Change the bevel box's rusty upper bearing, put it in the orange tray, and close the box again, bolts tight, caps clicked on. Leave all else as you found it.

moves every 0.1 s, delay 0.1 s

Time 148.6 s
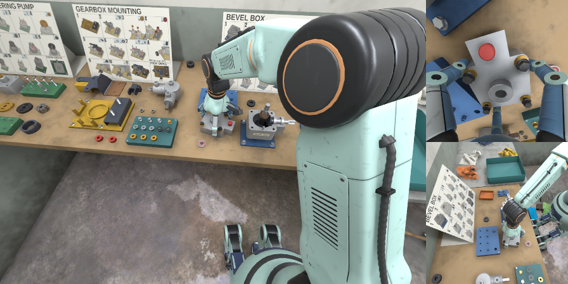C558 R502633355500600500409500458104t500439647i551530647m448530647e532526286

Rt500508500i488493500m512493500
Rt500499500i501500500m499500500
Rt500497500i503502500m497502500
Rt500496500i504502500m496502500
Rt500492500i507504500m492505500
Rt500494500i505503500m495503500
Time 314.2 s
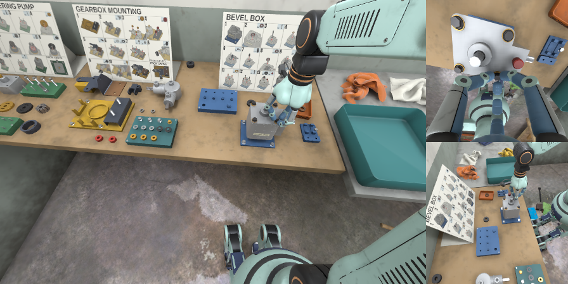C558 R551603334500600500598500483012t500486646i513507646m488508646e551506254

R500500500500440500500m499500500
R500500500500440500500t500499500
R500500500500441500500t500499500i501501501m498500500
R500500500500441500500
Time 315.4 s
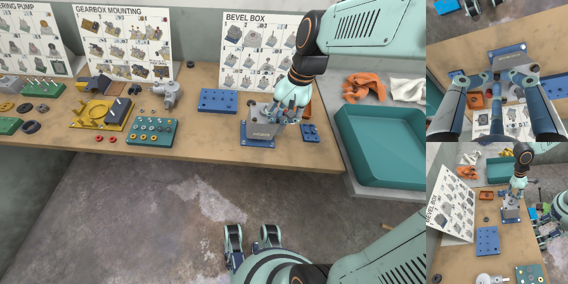C558 R551603334500600500420500560015t500484646i514508647m486508646e551506254

R500500500500440500500
R500500500500440500500
R500500500500441500500
R500501500500441500500m500501501
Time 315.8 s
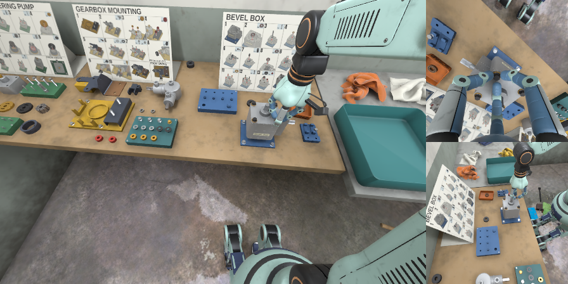C558 R551603334500600500403500474015t500484646i514508647m486507646e551506254

R500502500500440500500
R500503500500445500500
R500502500500466500500
R500501500500487500500
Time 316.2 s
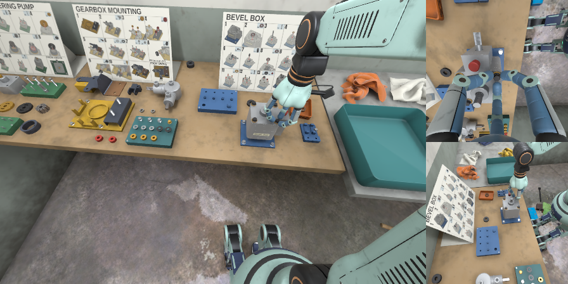C558 R551604334500600500453500412016t500484646i514508647m486508647e551507254

hold
hold
R500500500500503500500t500505500i496497500m505497500
R500500500500508500500
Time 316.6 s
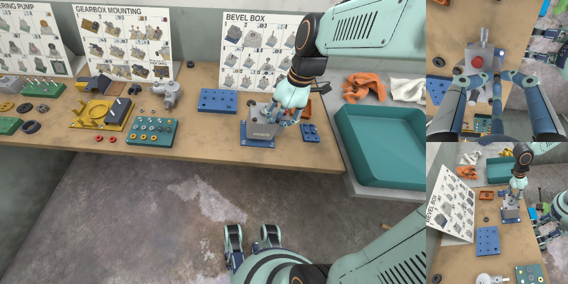C558 R551604334500600500457500410015t500484646i514508647m486508647e551507254

R500500500500525500500t500505500i495497500m505497500
R500500500500544500500t500499500i499500500
R500500500500553500500t500505497i493496496m507495496
R500500500500554500500t500511494i486493491m512492491
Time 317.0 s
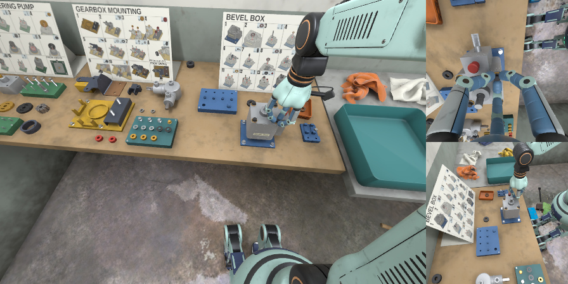C558 R551604335500600500427500431009t500487647i512506648m490507648e551507254

R500500500500554500500t500515492i482491488m517489488
R500500500500555500500t500514493i483492489m516490489
R500500500500554500500i484492490
R500499500500554500500
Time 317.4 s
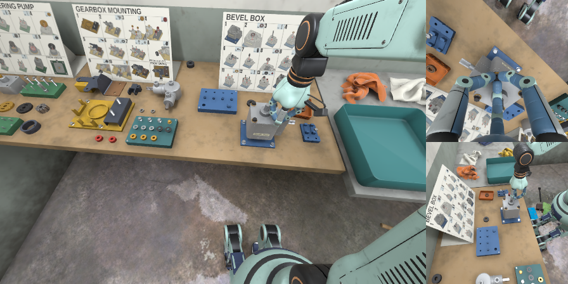C558 R551604335500600500401500516006t500488646i510505646m491506647e551507254

R500499499500554500500
R500500499500554500500
R500500500500555500500
R499499500500554501500
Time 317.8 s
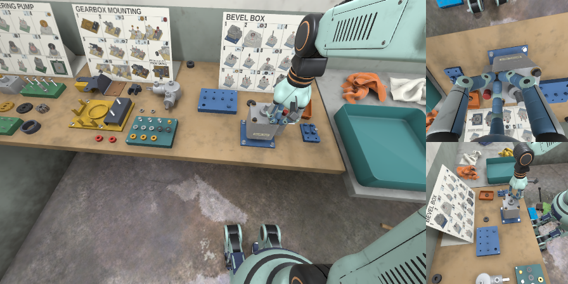C558 R551604334500600500444500583006t500489646i510505646m491506647e551507254

R499499500500555501500
R500500500500555500500m515489489
R499500500500554500500
R499499500500553500500
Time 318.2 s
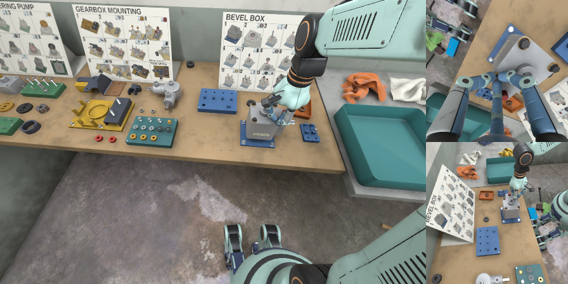C558 R551604335500600500522500598006t500489646i510505646m491506646e551507254

R500499500500555500500
R500500499500555500500
R500500499500554501500
R499500500500553500500
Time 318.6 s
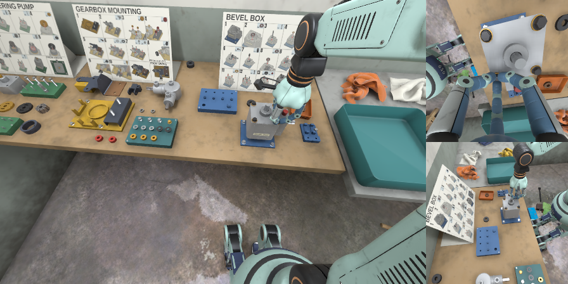C558 R551604334500600500586500551005t500490646i509505646m491506646e551507254

R499500500500545500500
R500500500500538500500
R500500499500533500500
R500500499500533500500
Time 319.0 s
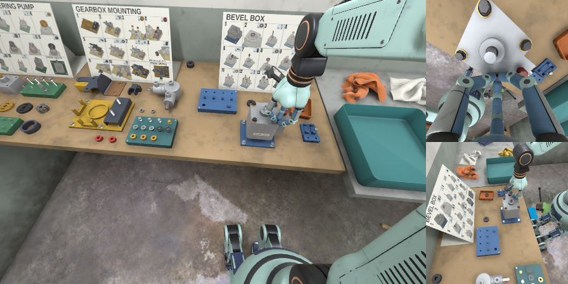C558 R551604335500600499599500489006t500489646i510506646m490506646e551507255

R500500500500533500500
R500500500500532500500
R499500500500532500500
R499500500500532500500
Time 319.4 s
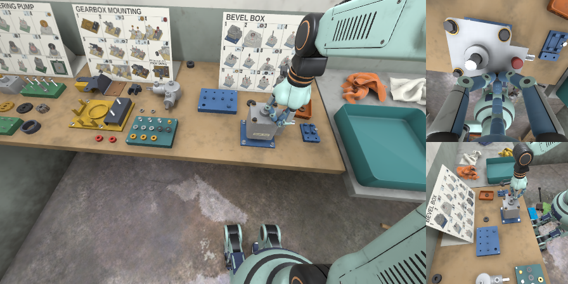C558 R551604335500600500582500443006t500489646i510505646m491506646e551507255

R500500500500532500500
R500500500500533500500i483493491m515487490
R500500500500533499500
R500500500500530499500i482494490m514485489
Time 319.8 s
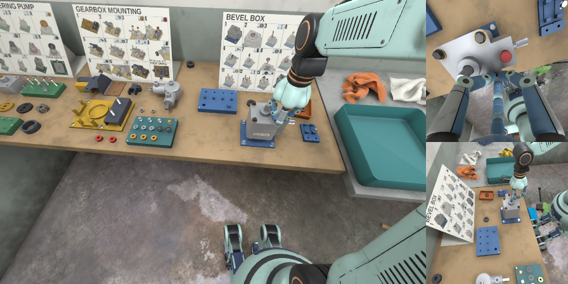C558 R551604334500600500546500411007t500489646i511504646m492508646e551507255

R500500500500518500500
R500500500501507500500i481496490m512485490
hold
R500500500500500500500
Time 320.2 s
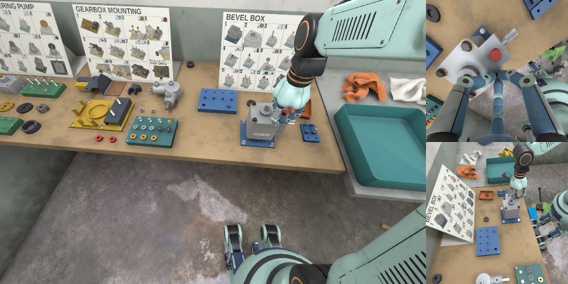C558 R551604334500600500525500403007t500489646i512504646m492508646e551507254

hold
Rt500509495i486496493m509488493
R500499500500498500500t500503499i495499498m503496498
R500498500500494500500t500499500i501501500m499501500
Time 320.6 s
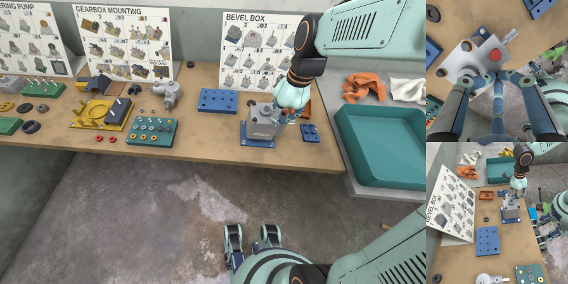C558 R551604334500600500526500403007t500488646i512504647m492508646e551507254

R500497500500479500500t500497500i503502500m497502500
R501498500500463500500
R500499500500455500500
R500500500500454500500t500499500i500501500m497500500
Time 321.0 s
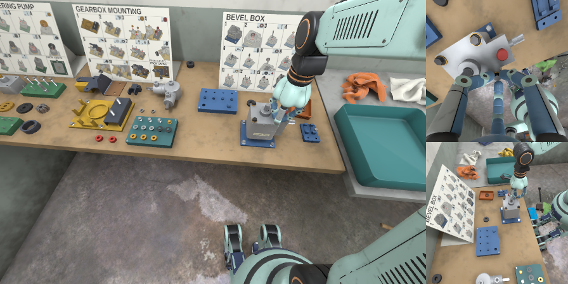C558 R551603334500600500561500421013t500485647i515506647m490509646e551506254

R500500500500455500500t500499500i499502500m497499500
R500500500500455500500
R500501500500454500500
R500503500500457500500
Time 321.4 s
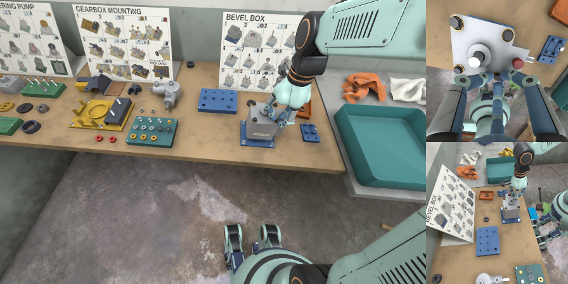C558 R551603334500600500597500477015t500484647i514507647m487509646e551506254

R500503500500473500500
hold
hold
hold
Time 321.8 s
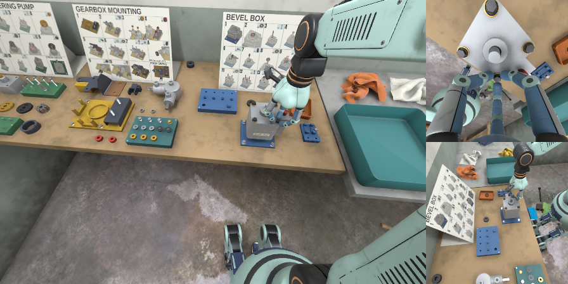C558 R551604334500600500600500510015t500484647i514508647m487509646e551507254

R500500500500501500500t500505500i495498500m504497500
R500500500500502500500
R500500500500502500500t500505500i495498500m504497500
R500500500500503500500t500501499i498499499m501499499
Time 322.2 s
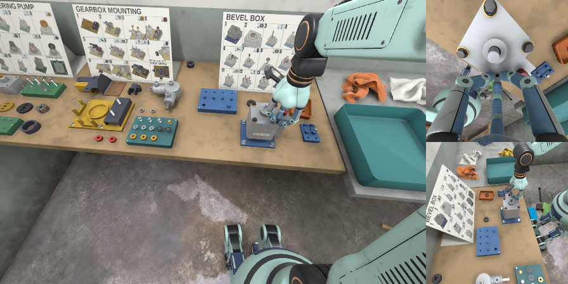C558 R551604335500600500600500508009t500488647i511506647m489507647e551507254

R500500500500510500500t500509495i488493493m512493493
R500500500500517500500t500517490i478488485m521487485
R500500500500519500500t500521486i473485478m526484479
R500500500500519500500t500521487i473486479m525484480
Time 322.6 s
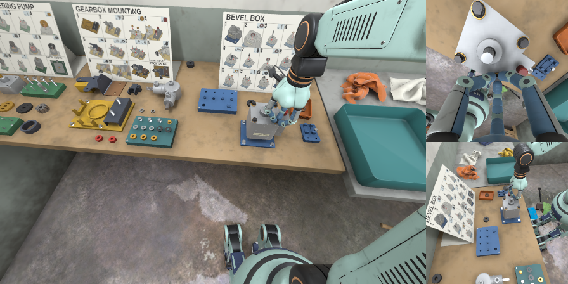C558 R551604334500600500599500487006t500490646i511504646m491507646e551507254

R500499500500520500500
R500499500500520500500t500520488i472488480m523482481
R500499500500520500500i471489480
R501500500500518500500i470490479m521480481
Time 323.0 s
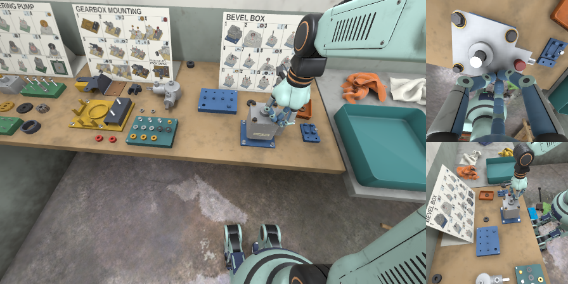C558 R551604334500600500591499458007t500490646i512502646m493509646e551507254

R501500500500511500500
Ri469492479m520478481
R501500500500501501500
Ri468494479m519476481
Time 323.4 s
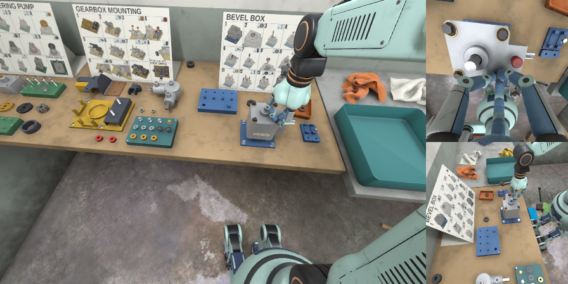C558 R551604334500600500586500449007t500489646i512502646m493510646e551507254

R501500500500500500500
Rt501520488i468495479m519475480
R500500499t501516491i477492485m519483485
Rt500505498i493499497m507493496
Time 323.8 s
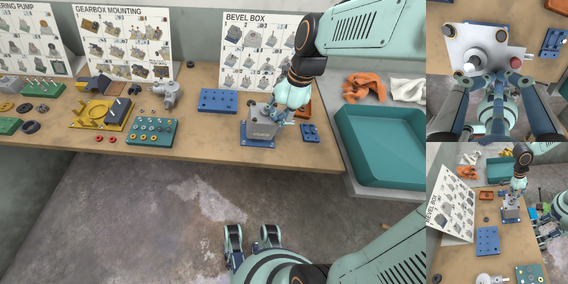C558 R551604335500600500586500449006t500490646i509502646m491509647e551507254

R499499498t500499500i503501500m501501499
Rt500497500i505502501m499502500
Rt500495500i505503500m496502500
hold
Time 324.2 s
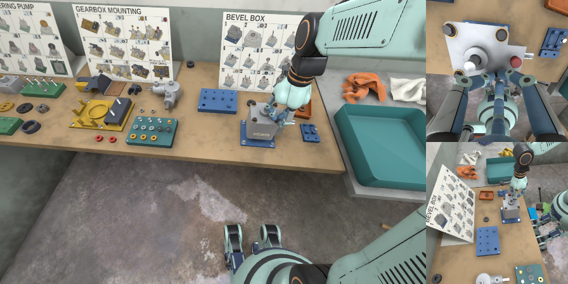C558 R551604335500600500586500449012t500486646i514503646m490511646e551507254

Rt500498500m498501500
Rt500499500i501503500m498499500
R500498500t500499500i500503500m498498500
R499487503500498500500i500503500m497497500
R498474508500496500500t500499500i500502500
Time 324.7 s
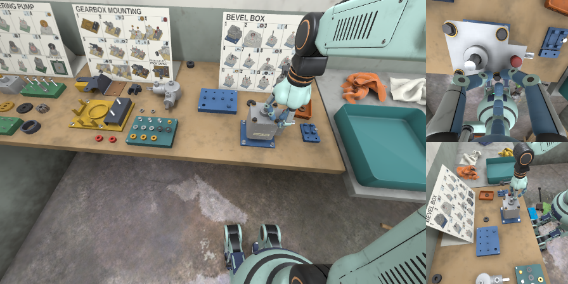C558 R551603335500600500586500450018t500483646i516507646m486511647e551506254

R496470521500493500500i500502500
R494473535500490500500
R492487549500489500500
R490501556500488500500
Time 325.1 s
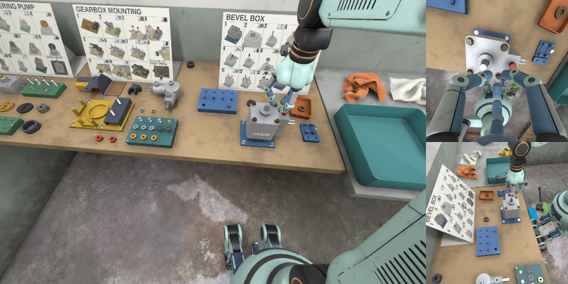C558 R549591346500600500592500460020t500482646i516509646m485509647e550510264

R490512558500488500500
R490520557500488500500
R491529553501489500500
R492537548501488500500
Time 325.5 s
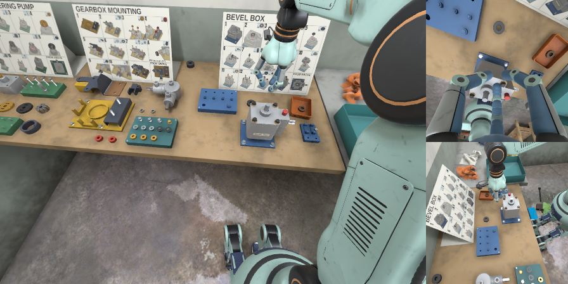C558 R545597370500600499597500477020t500482646i516509646m485509647e548525287

R493545537501488500500
R495549526501489500500
R498542515501490500500
R499531507501492500500
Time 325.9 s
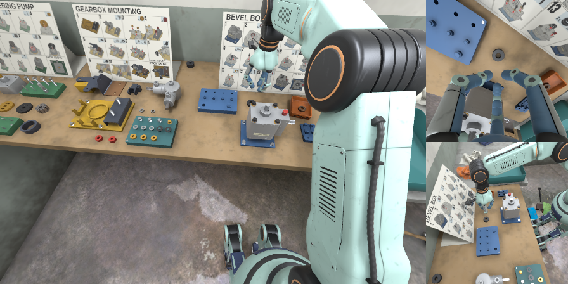C558 R542616384500600499600500494020t500482646i516509646m485509647e547538300

R500517502
hold
hold
hold
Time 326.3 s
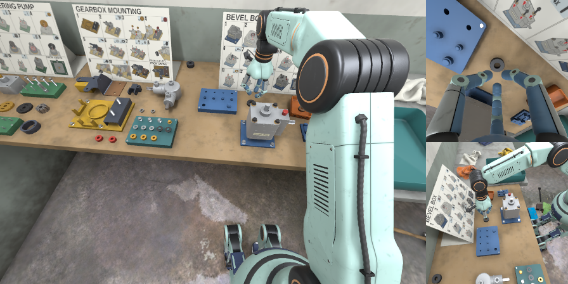C558 R542622385500600500600500499020t500482646i516509646m485509647e547539301

R500510500t500487500i510506500m489506500
R500521501t500485500i513507500m487507500
R500528502t500488500m489506500
R500529501
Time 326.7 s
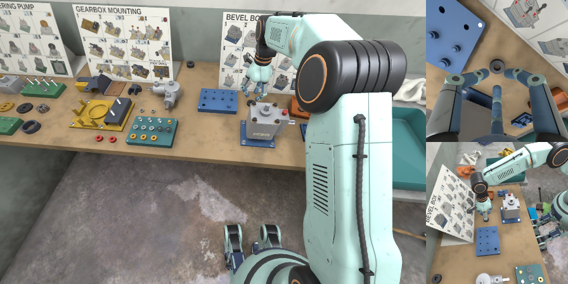C558 R542627386500600500600500499042t500470646i525514646m475514647e547542303

R500523500
R500515500i501501500
R500507500
hold
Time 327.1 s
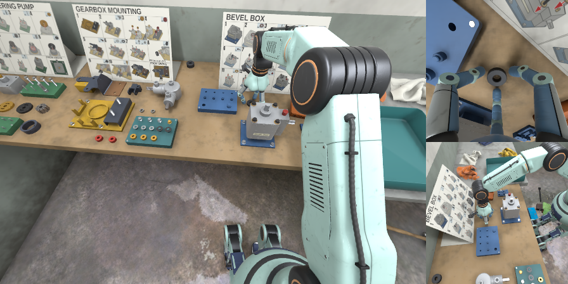C558 R542636386500600500600500499049t500467646i529516646m472516646e546544304

hold
R500501500500499501500t500505500i496498500m504498500
hold
R500501500500500500500t500505500
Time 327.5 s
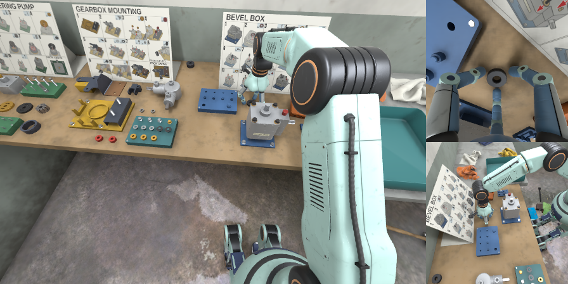C558 R542636386500600500600500499044t500471646i526515646m474515646e547544304

Rt500505500i496498500m504498500
Rt500504500i496498500m504498500
Rt500505500m504498500
Rt500505500i496498500m504498500
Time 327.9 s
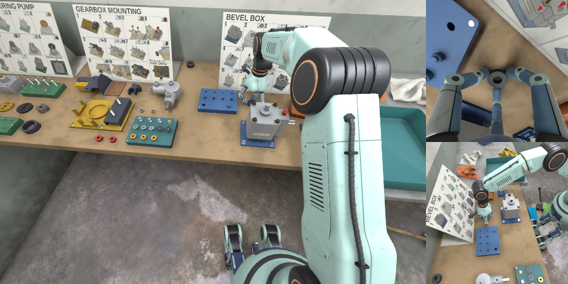C558 R542636386500600500600500499035t500476647i523513647m477514647e547544304

Rt500501500i499499500m501499500
Rt500504498i494496497m506496497
Rt500508496i489493495m511493495
Rt500511495i486492494m514492494
hold
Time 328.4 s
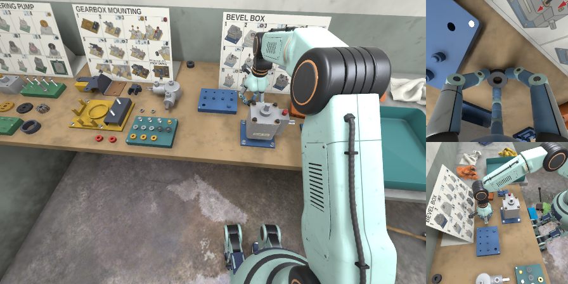C558 R542636386500600500600500499033t500477646i522512646m478512646e547544304

R500499500
R500495500
R500490500
R500486500
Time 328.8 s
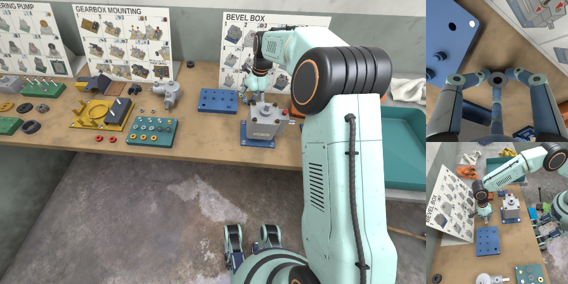C558 R542634386500600500600500499032t500477646i522512646m478512646e547543303

R500482500
R500477500
R500479500
hold
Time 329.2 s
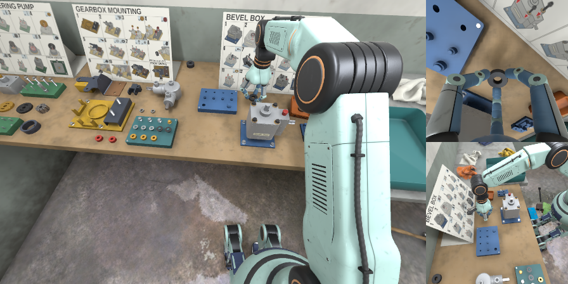C558 R542625386500600500600500499032t500477646i522512646m478512646e547540302

hold
hold
hold
R500486500
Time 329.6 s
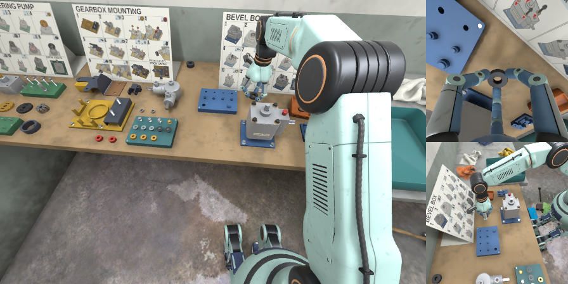C558 R542625386500600500600500499032t500477646i522512646m478512646e547540302

R500471498
R500458493
R500451486
R501452474
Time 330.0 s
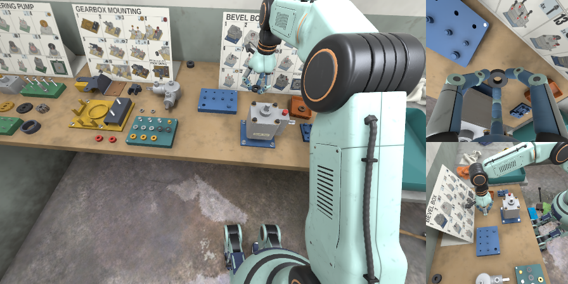C558 R542609383500600500600500499032t500477646i522512646m478512646e547534296

R501457463t500509496m514494494
R501467454
R501475448
R501483446
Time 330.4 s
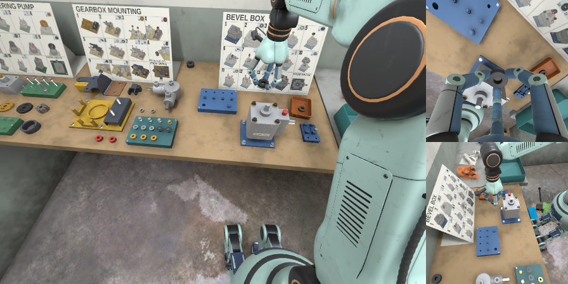C558 R543594364500600501600500499032t500478646i522512646m479513646e548518278

R502489448
R502495458
R501499471
R500501485
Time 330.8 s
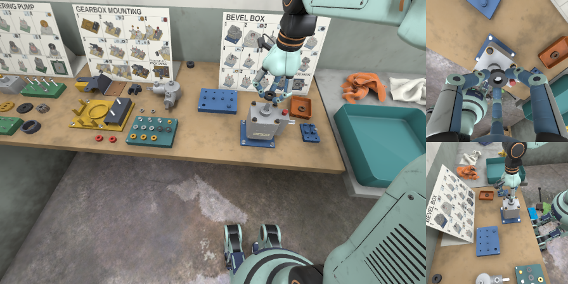C558 R543590346500600501600500499032t500478646i522512646m479513646e549509261

hold
hold
hold
R499504501
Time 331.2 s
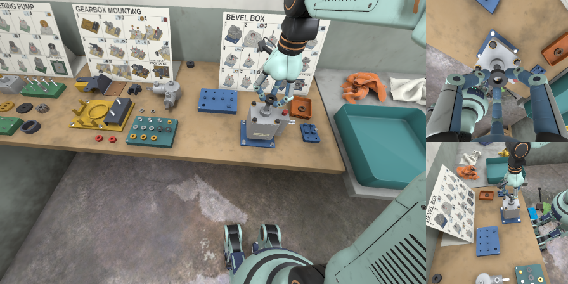C558 R543591345500600500600500499032t500478646i522512646m479513646e549508260

R498507501
R499508501
R500507501
R500505500
